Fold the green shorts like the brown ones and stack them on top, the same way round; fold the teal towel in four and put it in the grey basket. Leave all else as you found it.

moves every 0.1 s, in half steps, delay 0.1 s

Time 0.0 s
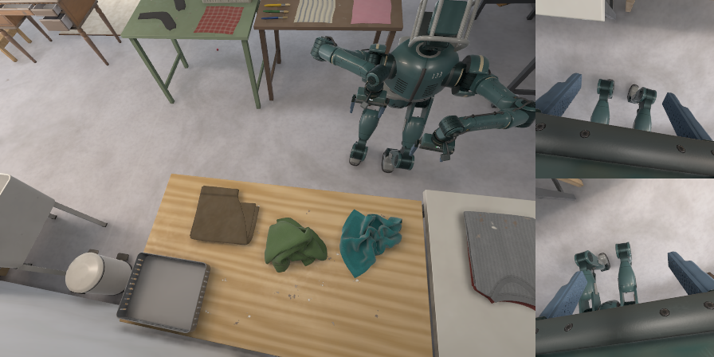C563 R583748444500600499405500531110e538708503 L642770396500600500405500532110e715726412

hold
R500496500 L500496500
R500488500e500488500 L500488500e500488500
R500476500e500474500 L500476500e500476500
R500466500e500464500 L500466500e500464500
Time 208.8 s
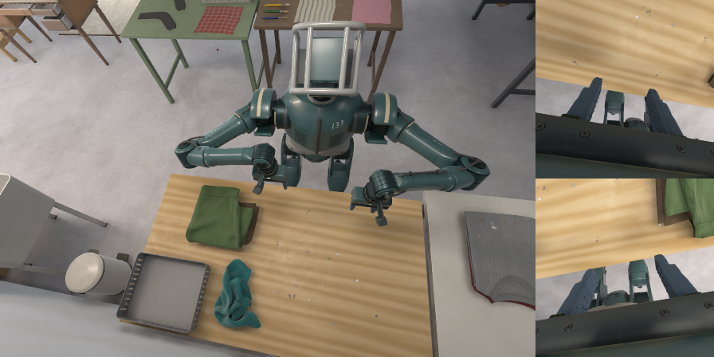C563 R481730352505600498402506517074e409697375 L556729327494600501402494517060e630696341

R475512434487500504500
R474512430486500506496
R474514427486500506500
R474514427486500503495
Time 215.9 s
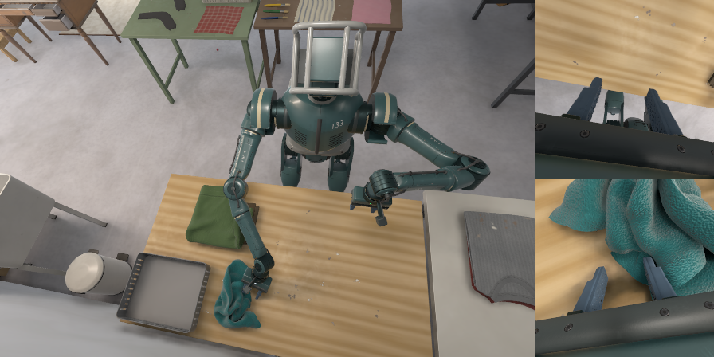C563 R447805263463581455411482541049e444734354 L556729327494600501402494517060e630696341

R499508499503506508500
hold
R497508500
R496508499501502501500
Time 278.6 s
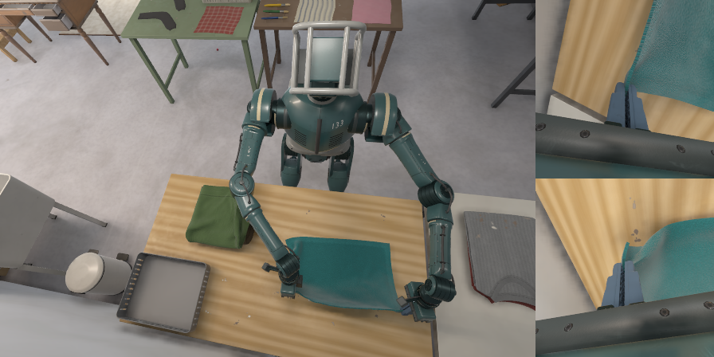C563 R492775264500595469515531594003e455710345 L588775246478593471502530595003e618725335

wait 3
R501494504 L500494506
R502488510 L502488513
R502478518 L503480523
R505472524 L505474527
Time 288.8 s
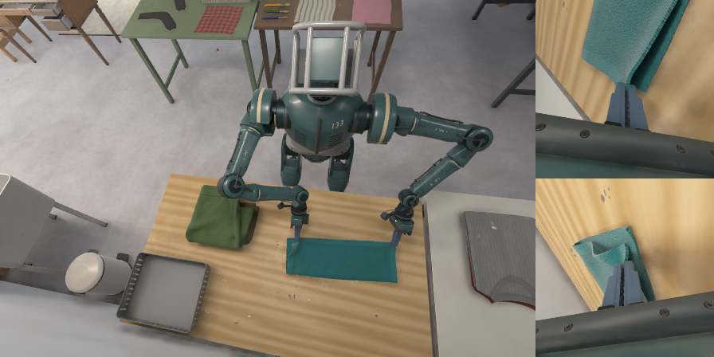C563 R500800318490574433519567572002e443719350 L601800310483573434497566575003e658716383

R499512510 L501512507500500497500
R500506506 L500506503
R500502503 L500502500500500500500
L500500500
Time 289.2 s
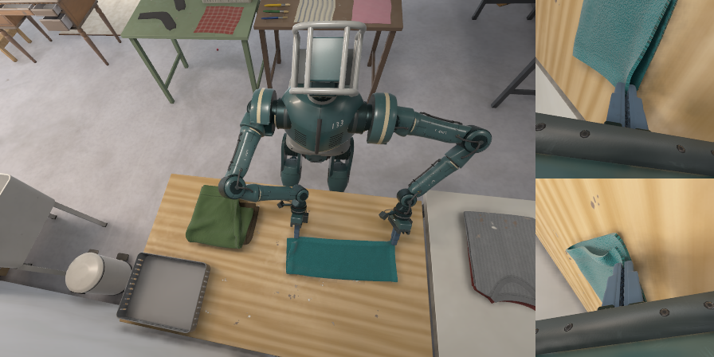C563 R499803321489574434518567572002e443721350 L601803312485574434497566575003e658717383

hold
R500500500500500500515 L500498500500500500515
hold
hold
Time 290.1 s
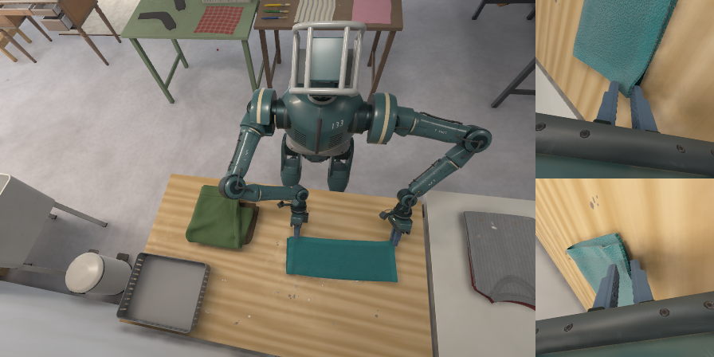C563 R499803321489574434518567572017e443721350 L601803312484574434497566575018e658717383

R502492518 L502492518
R500490523500500497500 L503488523
R500484525503500497500 L503484525503500500500
R496476524507500499500 L505480524506502500500
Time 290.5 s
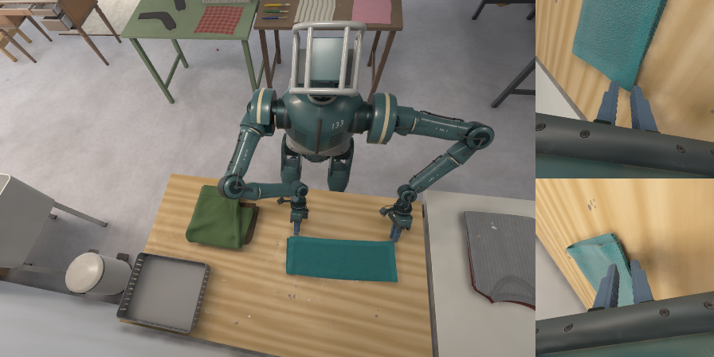C563 R499802326490575434519566572017e442721350 L602801316485574434497566575018e659714385

R497472520510500498500 L503474523510502501500
R497472517510500498500e487468499 L502470518511502500500
R496472510510500498500 L502472513510502498500
R497474506510500498500 L503474508508500500500
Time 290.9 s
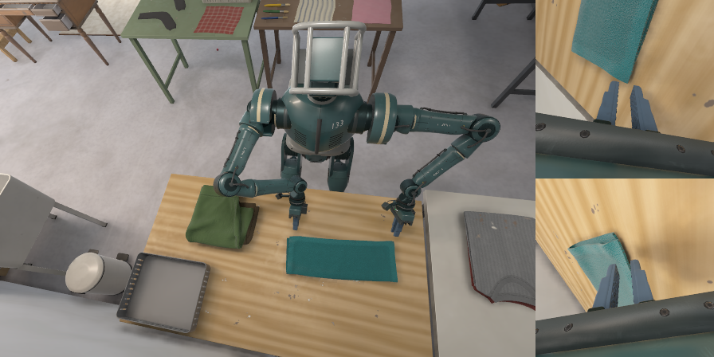C563 R499796330492579439520561577017e440716351 L602796320484578440499561580018e660707387

R499480504 L501480504506500500500
R497484503504500499500 L499486501
L499492501503500500500
R500498500
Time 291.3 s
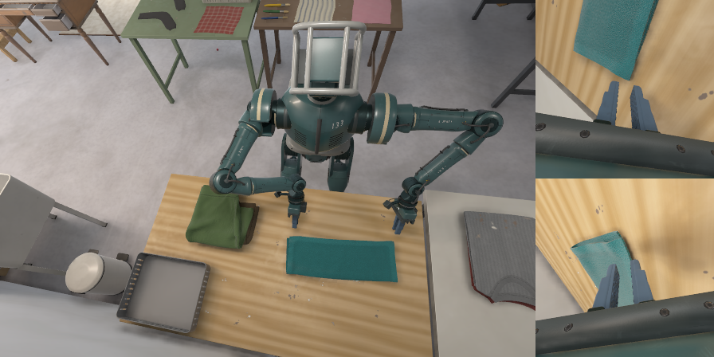C563 R498791331492582443521557579017e437711351 L602792321484581443499558582018e660703389

hold
hold
hold
R503498497500504497503 L501498501501500501500
R506494494501510496506 L501494501503498503500
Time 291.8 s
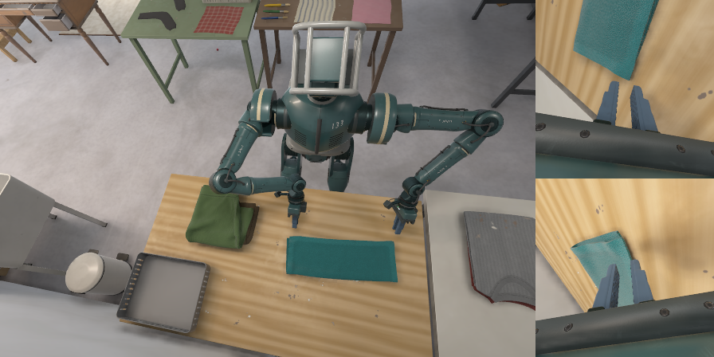C563 R498791331492582443521557580017e437711351 L602791321484581444499557582018e660703389

R510490493501516493500 L504490501506496503500
R515490490503520489506 L503486503509496506500
R517490486504524487500 L503482503509494506500
R520490483504528487506 L504480504510494504500
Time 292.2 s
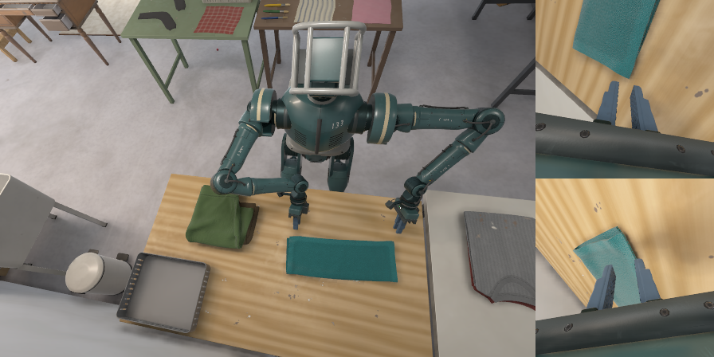C563 R501789329491583445533554577029e438712351 L603789322483583447495553585018e660700390

R524492481503528486500 L506480506511494506500
R527492481504528484505 L506478503510494507500
R527494481504528484500 L504476504510494507500e499484513
R527496478503528486506 L506476506511494506500
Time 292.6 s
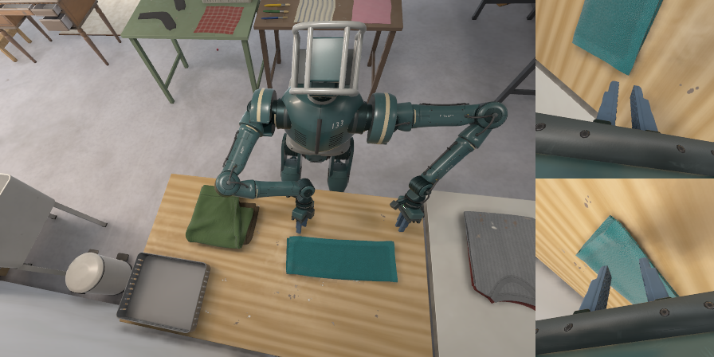C563 R506787325489586450554547570040e440715350 L604785323482586452489546588018e660695392

R528496477503528486500 L507478504510494507500
R531496477503526486505 L509478506510494507500
R531498477503526486500 L506474506511492506500
R532498476503528486506 L506474506511492506500
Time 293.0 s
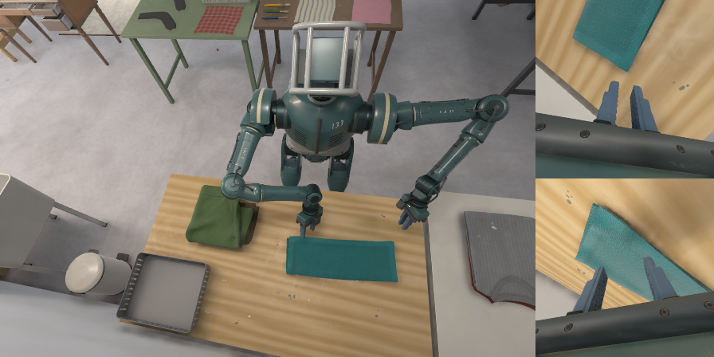C563 R512787320489588455573538557051e445718349 L606779324480589459483538591018e660691395

R534500474504528484500 L506474506510494507500
R532500473503528486505e528508494 L509474506510494507500
R535500473503528486500 L509472506510494507500
R538500470503526486505 L509472506510494507500
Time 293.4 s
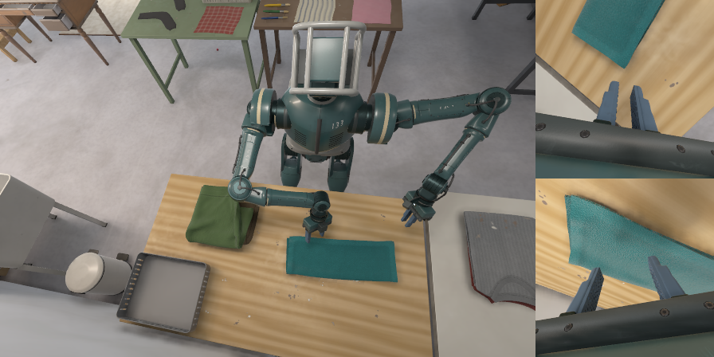C563 R519787315490591459587528540062e452721347 L607773325478591465476530592018e659686397

R542502468504526484500 L510470507511494506500
R546506464503526486504 L510468507510494504500
R551508463503526486500 L510468507509494506500
R551510463503524486505 L510468507509494506500
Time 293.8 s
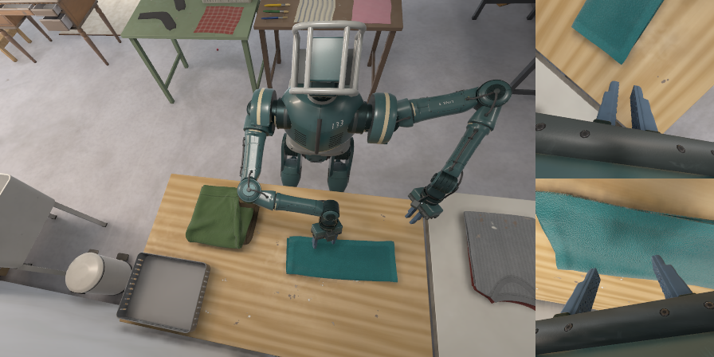C563 R527787309492593463595518524071e461725346 L609768326476592471471522593018e658682400

R548514463503524486500 L511468508510494507500
R546516464501526487504 L510468507510494507500
R541520470503526489500 L510470507509494506500
R534526474501524487500 L510474507509496506500
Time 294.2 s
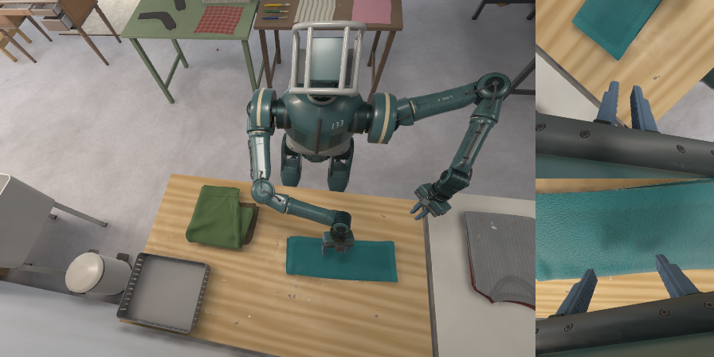C563 R538790300495594467600507505080e473728347 L611760328473593476466514593018e657680404

R524536481500514492500 L506480506506498503500
R515540487 L503484503
R507536493 L503490503
R503528497 L504494501
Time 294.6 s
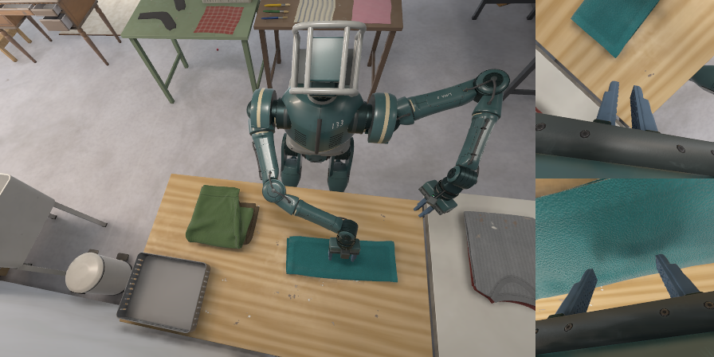C563 R545798295497595469600500491080e482732349 L613755329471594480463509593018e657678406

R501516499
hold
hold
hold
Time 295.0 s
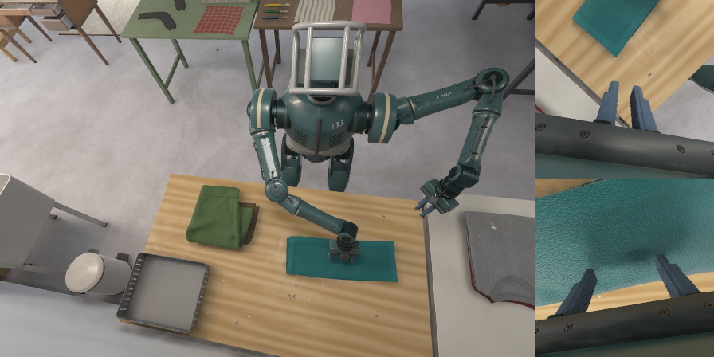C563 R545801295497595469600500492080e484734350 L614754330471594480463509593018e656678407

R500502500
R500506500
R501510501
R503512500
R503512500
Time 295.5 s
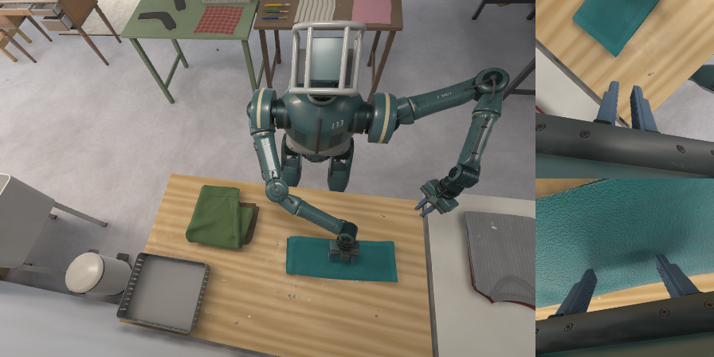C563 R545803295497595469600500492080e484734350 L614754330471594480463509593018e656678407

R500512500
R500512500
R500512500
R500510500
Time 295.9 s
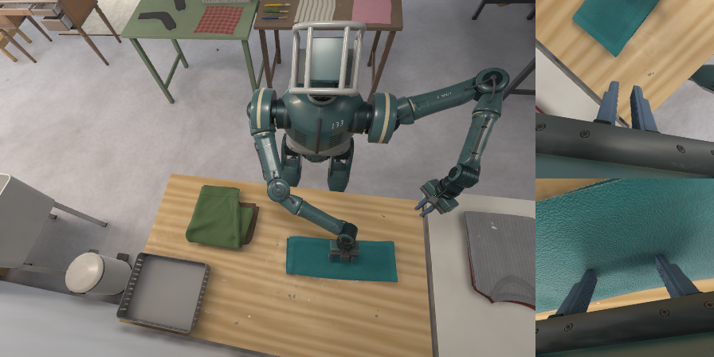C563 R545805295497595469600500492080e485735351 L614754330471594480463509593018e656678407

R500512500
R500500500
hold
hold
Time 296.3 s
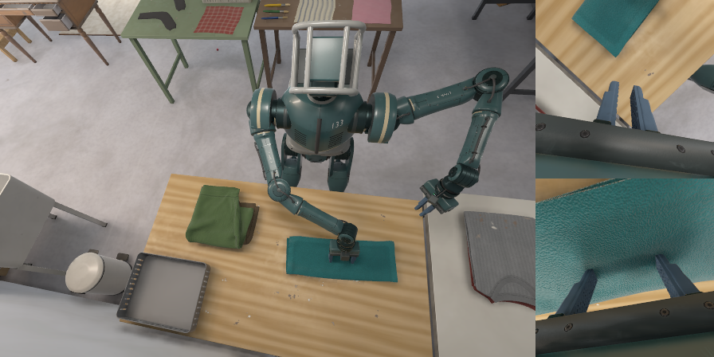C563 R546805295497595468600500492080e485735351 L614754330471594480463509593018e656678407

hold
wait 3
R500504500
R500506500
hold
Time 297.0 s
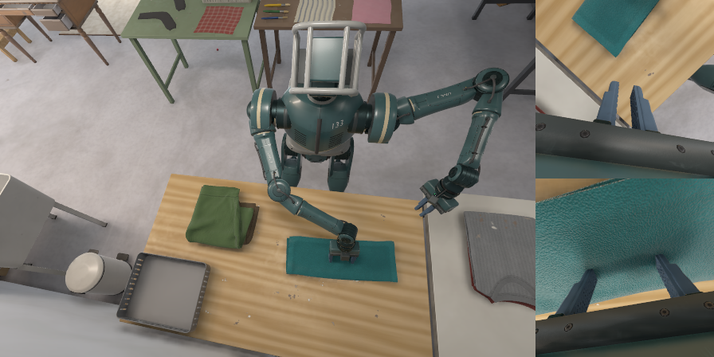C563 R546806295497595469600500492080e485736351 L614754330471594480463509593018e656678407

R500504500501500499493
R500506500
hold
R499506501501500501497
hold
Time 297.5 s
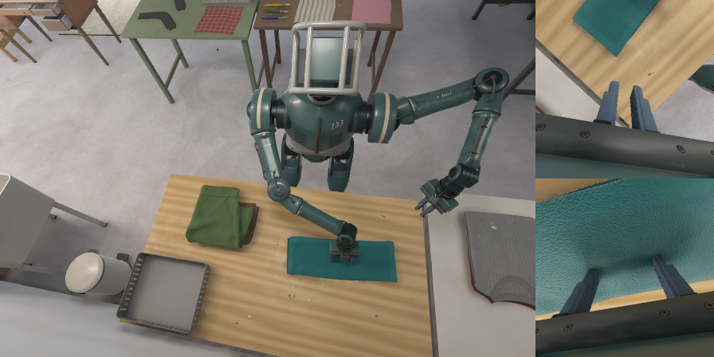C563 R546806295498595469600500492073e485736351 L614754330471594480463509593018e656678407

hold
R499504499500500500495
R499506499
R497506500500500500497
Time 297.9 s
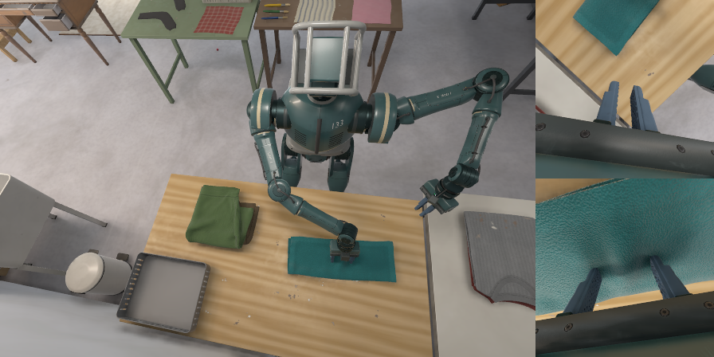C563 R546806295497595469600500492067e486736351 L614754330471594480463509593018e656678407

hold
R497506500500500500495
hold
hold
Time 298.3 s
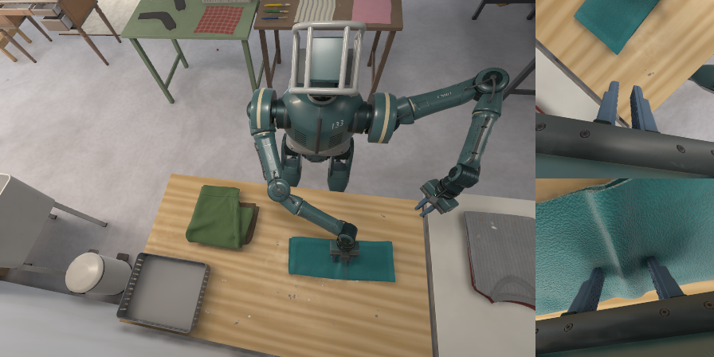C563 R546806295498595469600500492058e485736351 L614754330471594480463509593018e656678407

hold
R499506499501500501492
hold
hold
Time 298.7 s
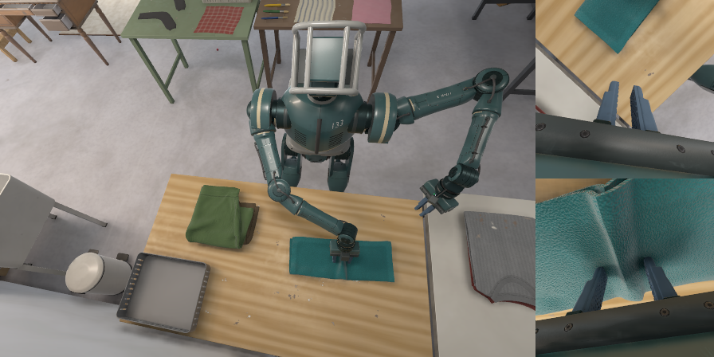C563 R546806295497595469600500492051e485736351 L614754330471594480463509593018e656678407

hold
R499506501500502500493
hold
R497506500
hold
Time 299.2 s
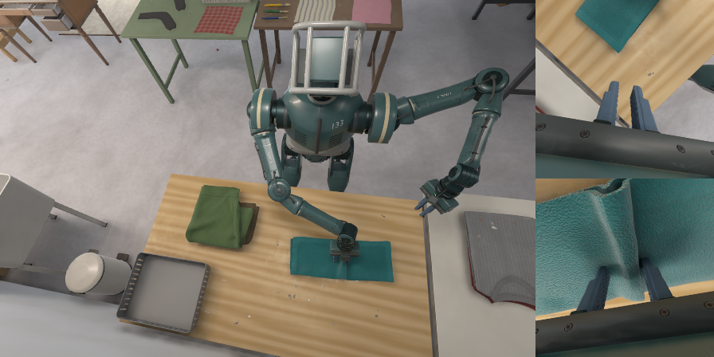C563 R546806295497595469600500491044e485736351 L614754330471594480463509593018e656678407

R497506500501500501492
hold
hold
R499506501500500500500
R499506501500500500492
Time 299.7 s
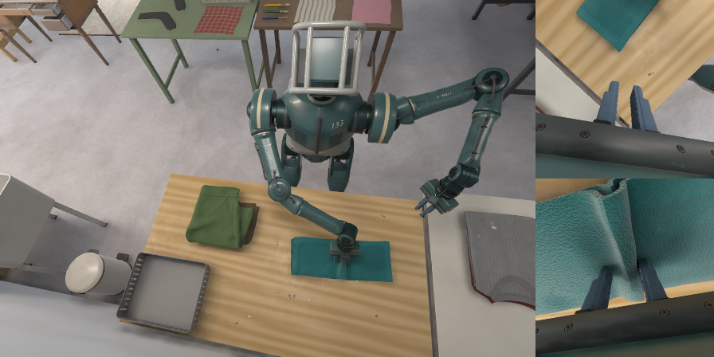C563 R546806295497595469600500492037e486736351 L614754330471594480463509593018e656678407

hold
hold
hold
R497506500500500500492
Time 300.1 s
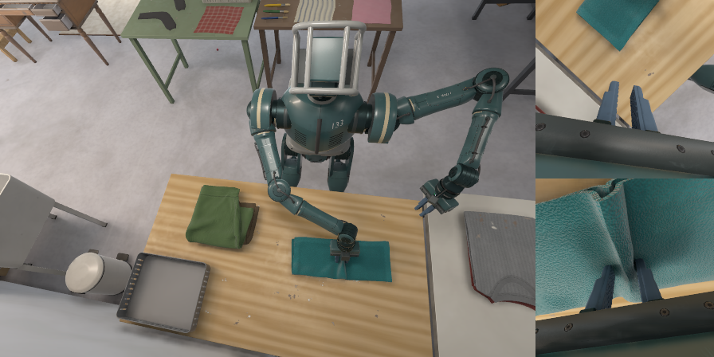C563 R546806295497595469600500492029e485736351 L614754330471594480463509593018e656678407

hold
hold
hold
R497506500501500501492
hold
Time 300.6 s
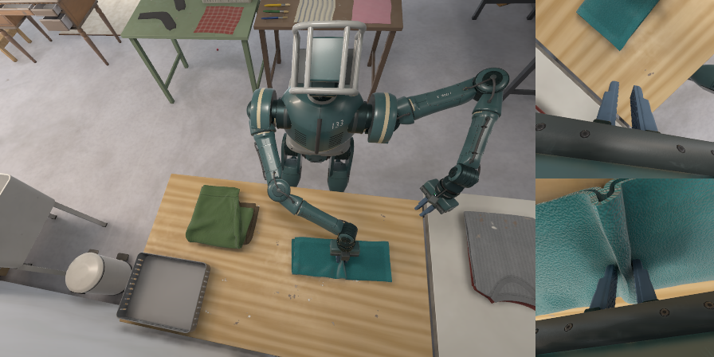C563 R546806295498595468600500492022e485736351 L614754330471594480463509593018e656678407

R496506499
hold
R496506499501502501494
hold
